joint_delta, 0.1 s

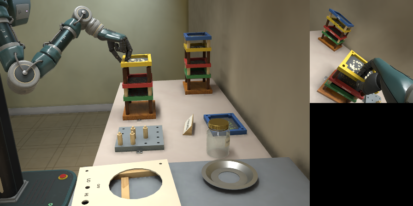R joints 19 21 -36 126 -3 -89 41, 500 -51 231, 22 0 -97, 97 1 22, 7, tips 15 35 124, 23 57 125, 6 58 125, -10 43 56, -22 41 51. Torso joints 671. Base. Camera 604 -1280 469, 1 94 -33, 100 -3 -4

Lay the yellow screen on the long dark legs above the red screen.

R502496502493508492498493t502517494i498488496m500491495r500499500l500500500 B500500500
